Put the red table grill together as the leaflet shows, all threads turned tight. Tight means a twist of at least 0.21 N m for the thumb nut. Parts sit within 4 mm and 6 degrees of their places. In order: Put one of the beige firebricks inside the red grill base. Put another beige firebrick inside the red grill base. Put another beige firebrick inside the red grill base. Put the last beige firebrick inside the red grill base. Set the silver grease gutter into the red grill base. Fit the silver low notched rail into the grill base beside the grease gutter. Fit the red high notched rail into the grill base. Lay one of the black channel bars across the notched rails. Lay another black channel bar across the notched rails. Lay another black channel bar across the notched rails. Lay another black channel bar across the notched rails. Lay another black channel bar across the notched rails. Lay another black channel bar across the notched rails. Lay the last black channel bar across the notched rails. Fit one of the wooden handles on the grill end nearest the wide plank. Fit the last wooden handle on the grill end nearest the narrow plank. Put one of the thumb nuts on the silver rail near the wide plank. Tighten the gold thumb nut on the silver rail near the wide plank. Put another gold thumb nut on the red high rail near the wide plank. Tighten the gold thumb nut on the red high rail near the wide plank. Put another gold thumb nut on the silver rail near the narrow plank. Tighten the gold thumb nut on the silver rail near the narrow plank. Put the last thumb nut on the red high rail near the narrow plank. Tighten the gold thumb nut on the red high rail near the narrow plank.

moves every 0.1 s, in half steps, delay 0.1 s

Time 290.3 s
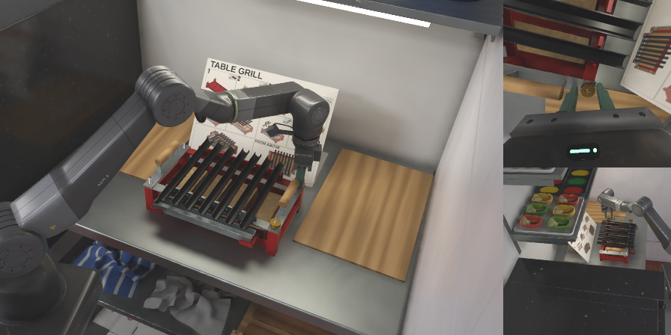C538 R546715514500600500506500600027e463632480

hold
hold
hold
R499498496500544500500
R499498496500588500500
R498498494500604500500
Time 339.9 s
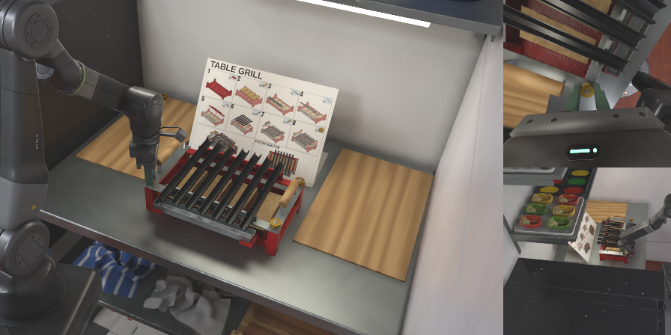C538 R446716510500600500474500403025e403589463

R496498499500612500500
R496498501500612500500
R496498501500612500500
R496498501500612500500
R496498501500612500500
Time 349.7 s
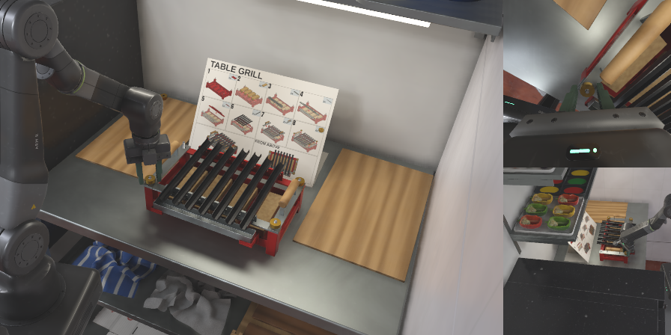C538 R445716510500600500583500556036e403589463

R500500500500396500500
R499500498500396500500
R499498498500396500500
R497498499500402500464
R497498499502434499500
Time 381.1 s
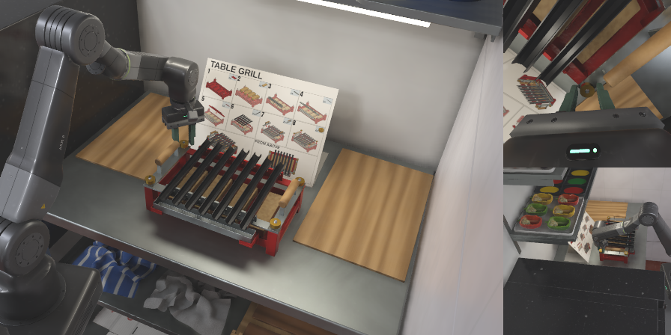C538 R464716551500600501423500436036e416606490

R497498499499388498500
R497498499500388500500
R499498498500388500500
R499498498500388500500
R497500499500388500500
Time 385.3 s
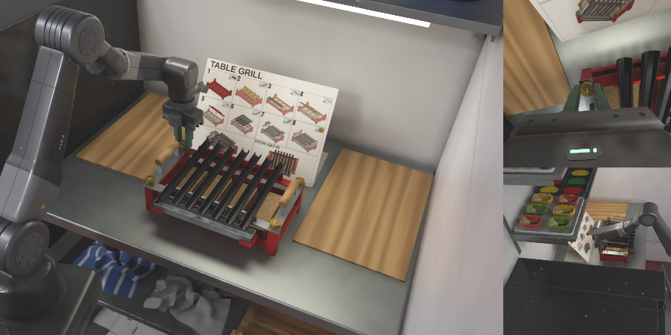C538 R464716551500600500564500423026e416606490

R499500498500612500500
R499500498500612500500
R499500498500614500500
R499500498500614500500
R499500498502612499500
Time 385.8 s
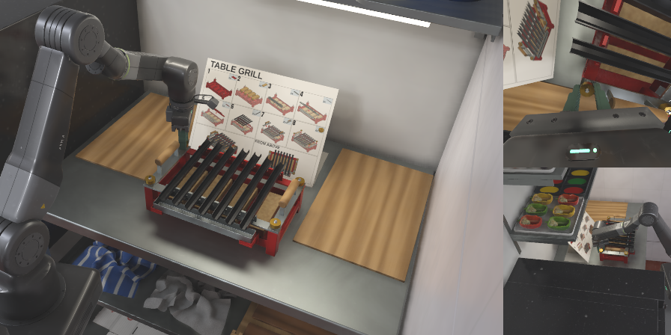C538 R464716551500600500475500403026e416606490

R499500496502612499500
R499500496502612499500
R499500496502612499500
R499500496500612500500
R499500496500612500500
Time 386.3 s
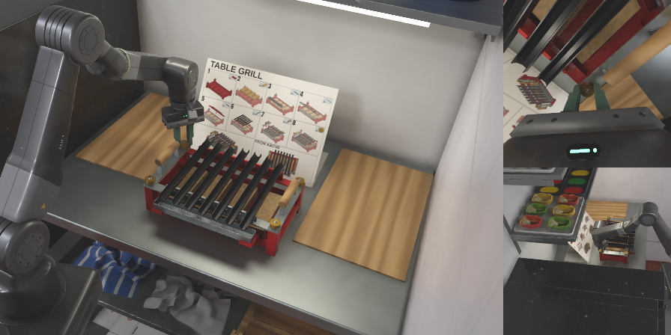C538 R464716551500600500404500473025e416606490

R499500496500606500511
R499500496500570500500
R499500496500532500500
R499498498
hold
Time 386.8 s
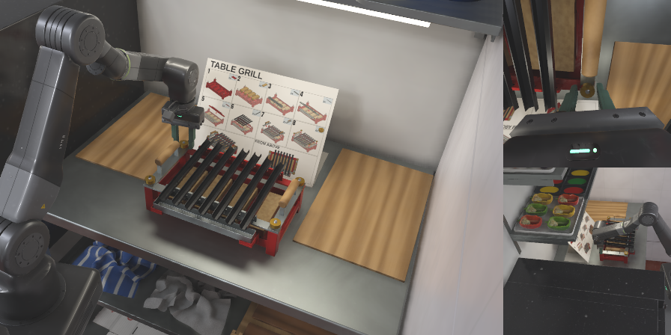C538 R464716551500600500404500527036e416606490

hold
hold
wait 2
R497498499500454500500
R497498499500408500500
R497498499502390499500
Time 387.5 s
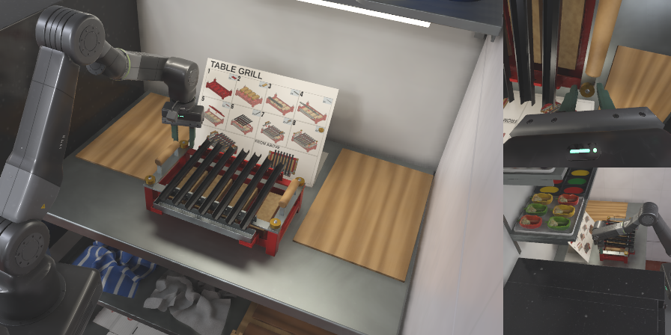C538 R464716551500600500400500493036e416606490

R499498498502388499500
R499498498500386500500
R499500498499388498500
R497500499499388498500
R497498499500388500500
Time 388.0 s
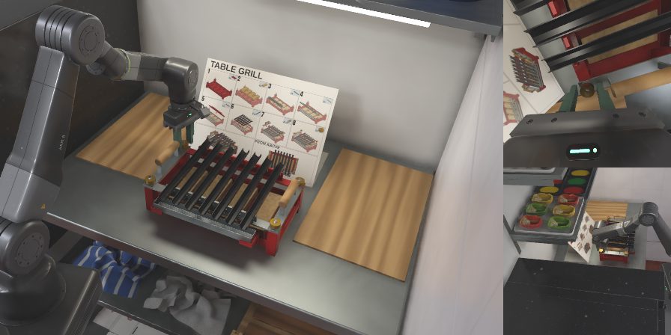C538 R464716551501600500456500410036e416606490

R497498499500388500500
R499498498500388500500
R499498498500388500500
R499498498500388500500
R497498499500388500500
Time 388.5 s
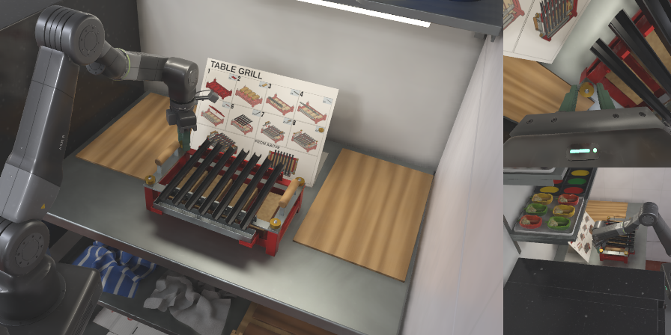C538 R464716551500600500555500417036e416606490

R497498499499388498500
R497500499499388498500
R499498498500388500500
R499498498500388500500
R499498498500388500500
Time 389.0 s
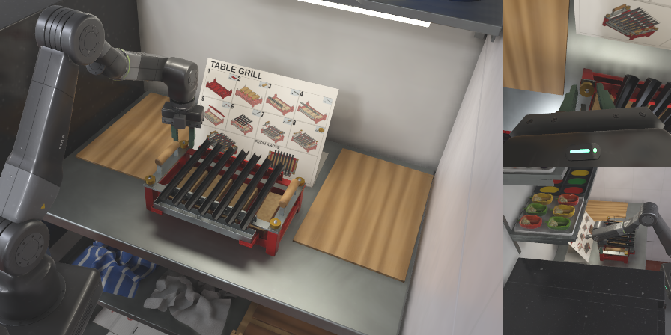C538 R464716551500600500600500506036e416606490

R497498497500388500500
R497498499500388500500
R499498498499388498500
R499500498499386498500
R497498499500386500500
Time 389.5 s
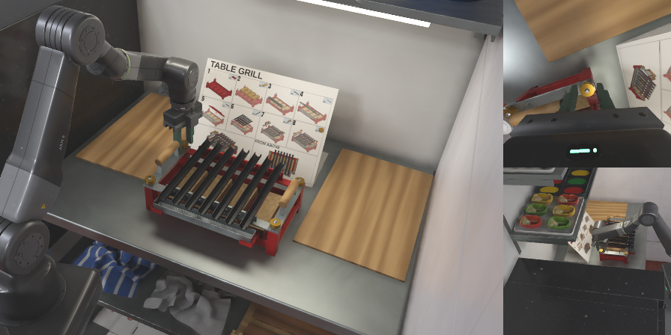C538 R464716551500600500545500590036e416606490

R497498499500396500464
R497498499500432500500
R497498499500468500500
R499498498
hold
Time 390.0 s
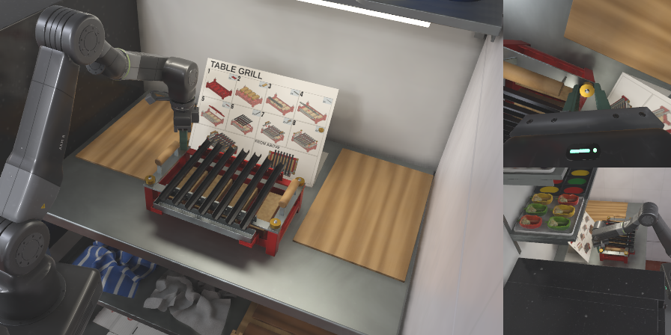C538 R464716551500600500492500600026e416606490

hold
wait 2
R499498496502546499500
R499498496502594499500
R499498496500612500500
R499498496500612500500
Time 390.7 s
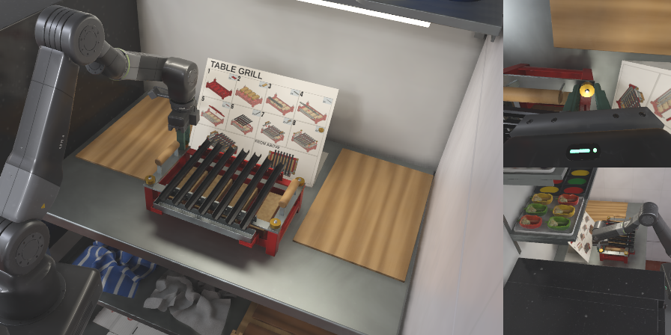C538 R464716551500600500553500585026e416606490

R499498496500614500500
R499498496500614500500
R499498496500614500500
R499498496500614500500
R499498496500614500500
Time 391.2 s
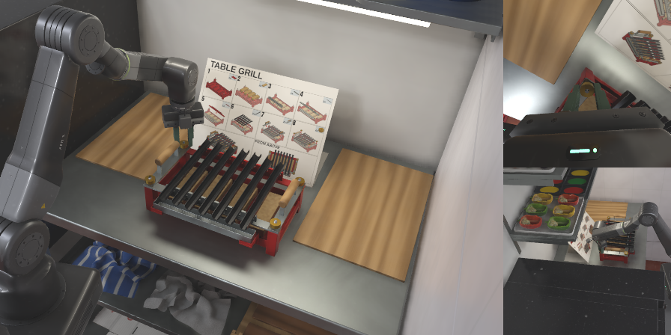C538 R464716551500600500600500507026e416606490

R499498496500614500500
R499498496500614500500
R499498496500614500500
R499498496500614500500
R499498496502614499500
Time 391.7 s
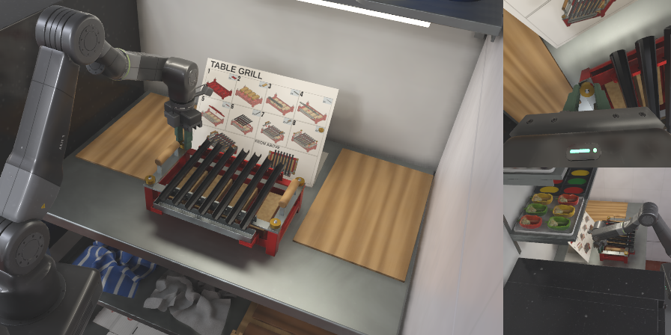C538 R464716551500600500556500417026e416606490

R499498496502614499500
R499498496500614500500
R499498496501614502500
R499498496501614502500
R499498496500614500500
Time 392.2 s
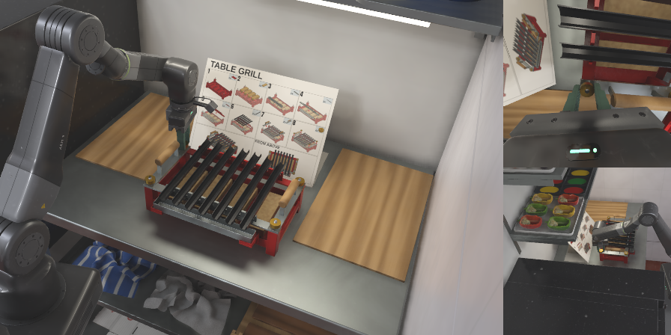C538 R464716551500600500456500410026e416606490

R499498496500614500500
R499498496500614500500
R499498496500614500500
R499498496500614500500
R499498496500608500510
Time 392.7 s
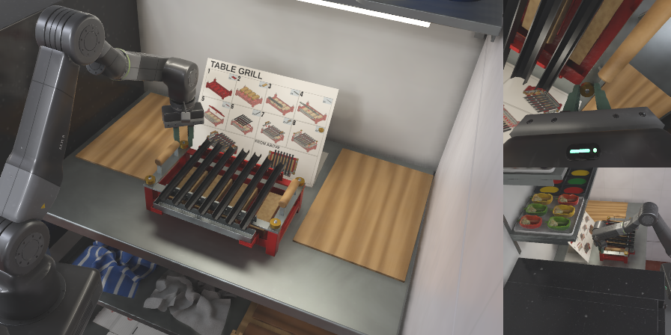C538 R464716551500600501400500492026e416606490

R499498496500572500500
R499498496500532500500
R499498496500510500500
hold
hold
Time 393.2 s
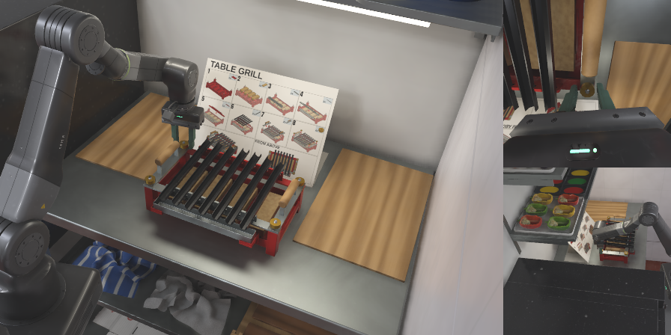C538 R464716551500600501403500526036e416606490

hold
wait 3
R497498499500458500500
R497498499500414500500
R499500498500396500500
R499500498499396498500
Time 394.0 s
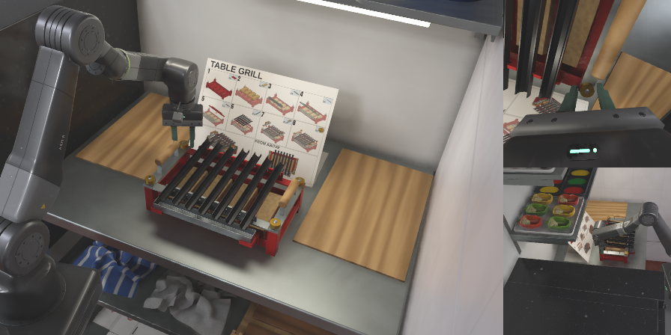C538 R464716551500600500403500476036e416606490

R499498498499396498500
R497496499500396500500
R497498499500396500500
R499498498500394500500
R497498499500394500500
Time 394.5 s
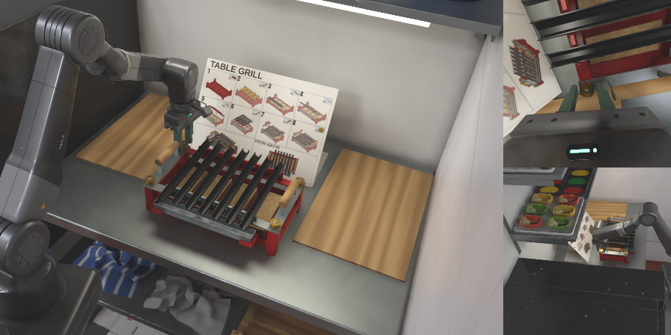C538 R464716551500600500466500406036e416606490

R497498499500396500500
R497498499500396500500
R499498498500396500500
R499500498500396500500
R499500498499396498500
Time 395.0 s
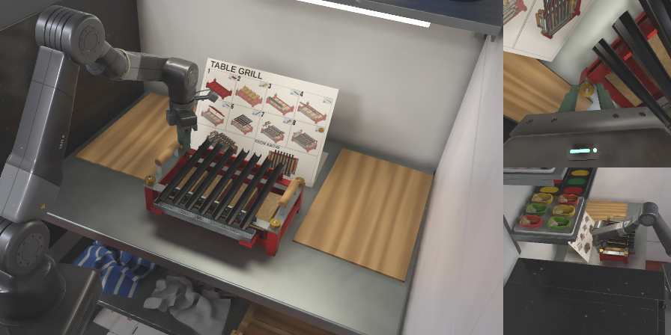C538 R464716551500600500558500419036e416606490

R499498498499394498500
R497498499500394500500
R497498499500396500500
R497498499500396500500
R497498499500396500500
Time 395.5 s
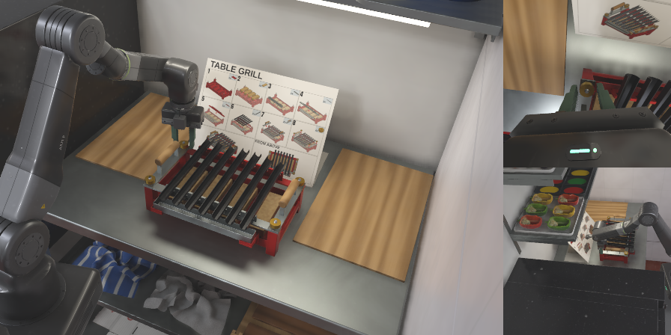C538 R464716551500600500600500503036e416606490

R499498498500396500500
R499498498500396500500
R499498498500396500500
R497498499499396498500
R497498499501394497500
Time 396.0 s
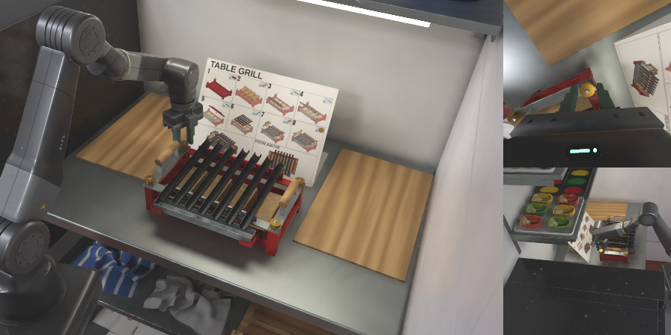C538 R464716551500600500546500589036e416606490

R497498499502394499500
R499498498500402500464
R499498498500436500500
R499500498500472500500
R499498498500492500500
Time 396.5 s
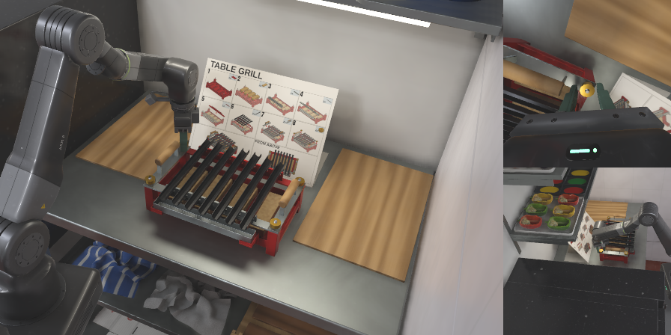C538 R464716551500600500488500599027e416606490

hold
hold
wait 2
R497498497500544500500
R497498497500590500500
R497498497500610500500
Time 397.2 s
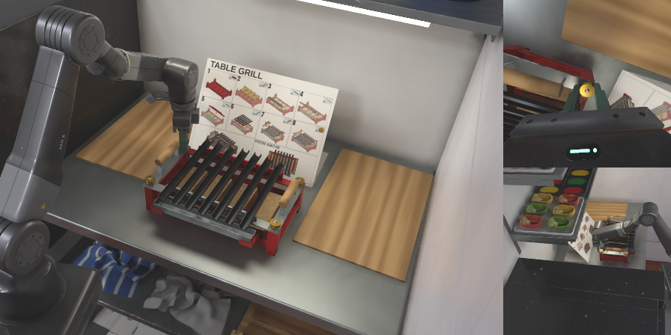C538 R464716551500600500519500598026e416606490

R499498496500610500500
R499498496500610500500
R499498498500610500500
R499498498500610500500
R499498498500610500500
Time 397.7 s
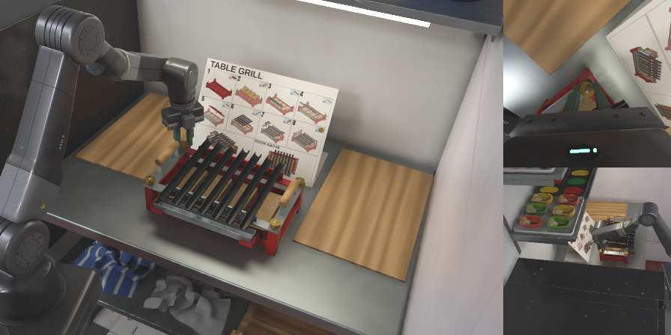C538 R464716551500600500594500535026e416606490

R499498498500610500500
R499498498500610500500
R499498498500610500500
R499498498502610499500
R499498498502610499500
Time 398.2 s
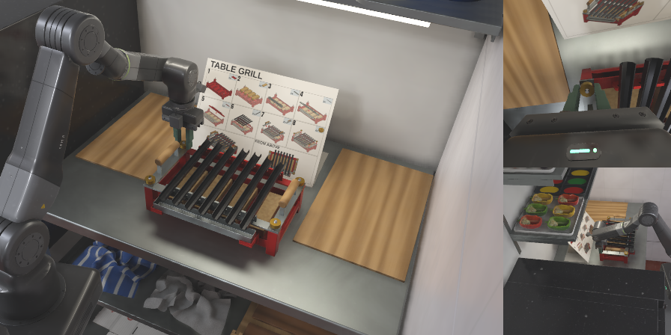C538 R464716551500600500578500438026e416606490

R499498498500610500500
R499498498501610502500
R499498498502610499500
R499498498502610499500
R499498498500610500500
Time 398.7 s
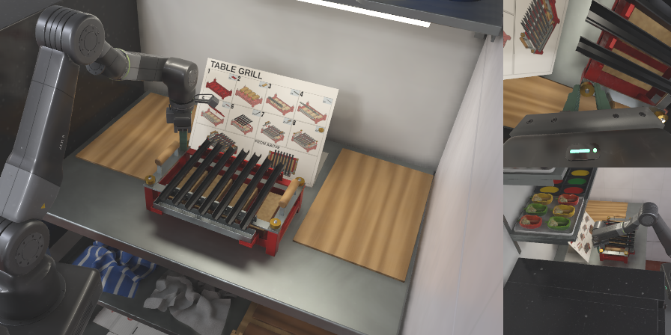C538 R464716551500600500488500401026e416606490

R499498498500610500500
R499498496500602500500
R499498496500564500500
R499498496500524500500
hold
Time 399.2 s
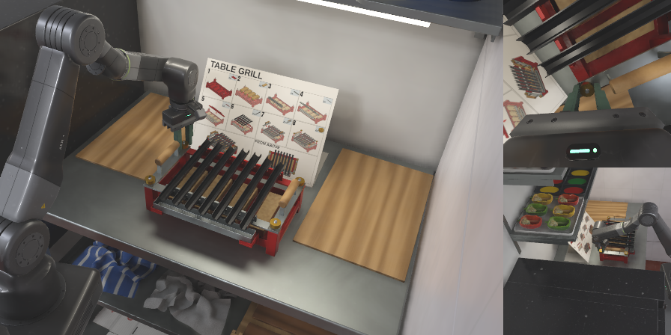C538 R464716551500600500427500432026e416606490

hold
R499498496500522500500
R499498496500540500500
R499498496500530500500
hold
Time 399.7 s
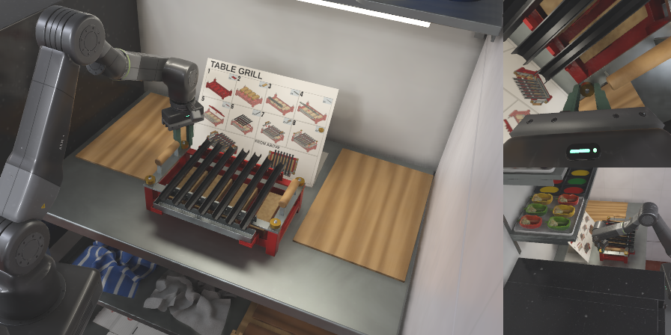C538 R464716551500600500416500446026e416606490

hold
R499498496500522500500
R499498496500540500500
R499498496500530500500
hold
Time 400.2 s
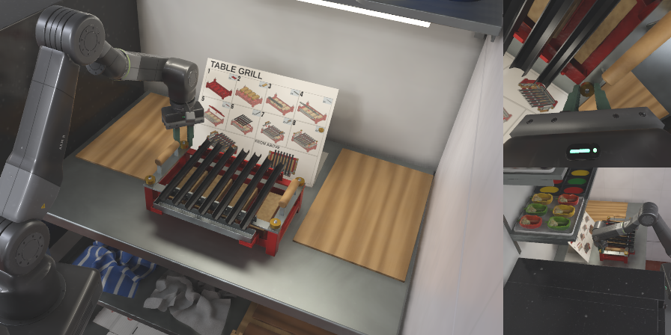C538 R464716551500600500407500463026e416606490

hold
R499498496500502500510
hold
hold
hold
hold
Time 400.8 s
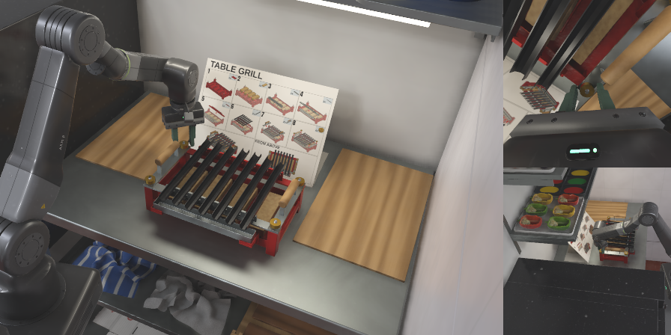C538 R464716551500600501407500464036e416606490

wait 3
R497500499
hold
R497498499
hold
hold
R497474499
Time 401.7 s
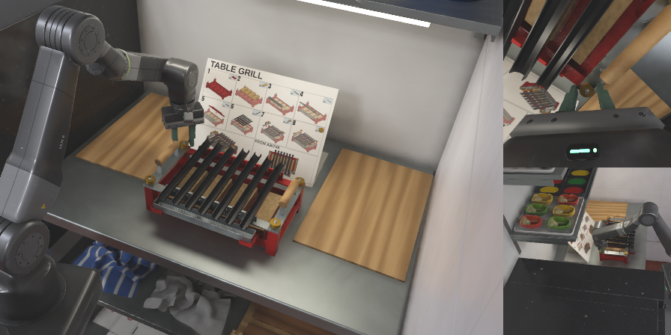C538 R464716551500600500407500464036e416606490

R497448499
R496424495
R494412489
R486410477
R478414465
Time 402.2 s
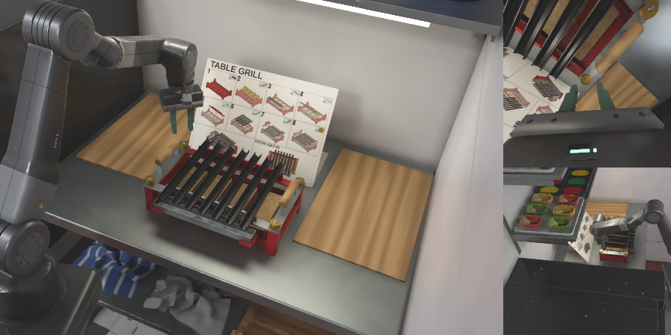C538 R463697549500600501407500464036e412599481

R473424456
R472436452
R474454460
R481468473
R491482486
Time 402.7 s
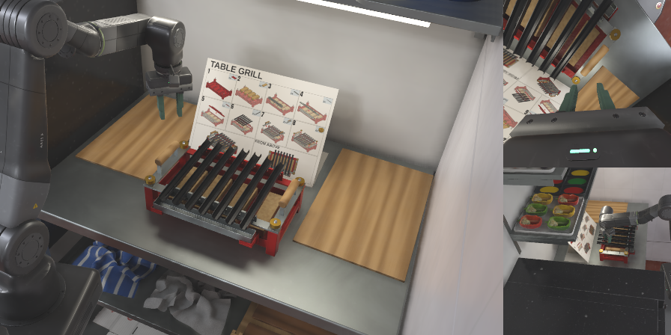C538 R456682538500600501407500464036e405591468

hold
hold
R497500499
hold
hold
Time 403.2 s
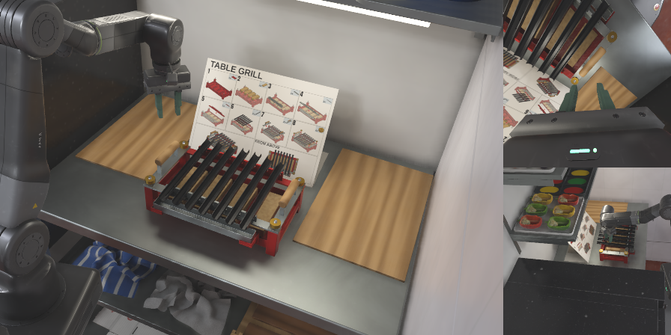C538 R456682538500600500407500464036e404591468

hold
hold
hold
hold
hold
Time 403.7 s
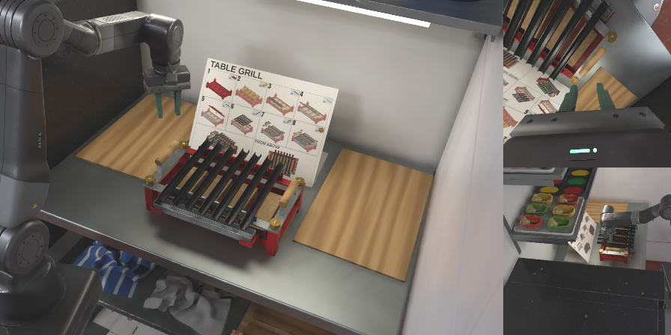C538 R456682538500600500407500464036e404591468

done
